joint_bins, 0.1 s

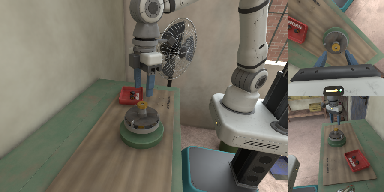R joints -36 22 89 0 68 170, 502 322 201, 0 1 -100, -71 70 0, 60. Torso joints 397. Camera 416 734 413, 17 -85 -50, -98 -22 3

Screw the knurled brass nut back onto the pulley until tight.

128 127 124 128 133 128 138 128
